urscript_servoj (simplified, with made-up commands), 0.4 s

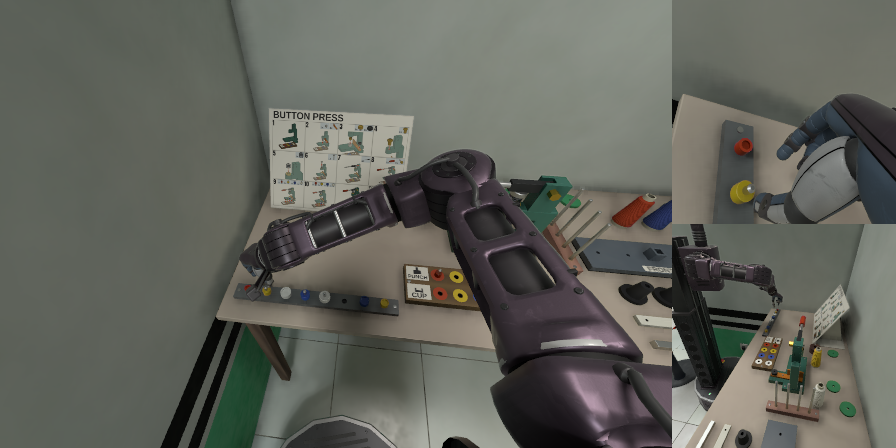R joints 87 14 -113 103 44 -46 68, 454 109 81, 0 0 -100, 70 71 0, 19, tips 12 17 104, 13 62 106, 5 36 62, -8 34 55, -18 33 50. Torso joints 679. Base. Camera 129 -12 598, 66 -9 -75, -14 -99 0
servoj([1.5194, 0.2396, -1.9761, 1.8049, 0.7729, -0.8084, 1.1790])
rq_move(193)
set_thumb([0.012, 0.017, 0.104])
set_index([0.013, 0.062, 0.106])
set_middle([0.005, 0.036, 0.062])
set_ring([-0.008, 0.034, 0.055])
set_little([-0.018, 0.033, 0.050])
set_torso([0.679])
set_base([0.000, 0.000, 0.0000])

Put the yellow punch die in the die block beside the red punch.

servoj([1.5004, 0.2423, -1.9786, 1.7978, 0.7492, -0.8043, 1.1838])
set_index([0.012, 0.062, 0.106])
set_middle([0.005, 0.037, 0.062])
set_ring([-0.008, 0.034, 0.054])
set_little([-0.018, 0.033, 0.049])
set_base([0.000, 0.000, -0.0002])
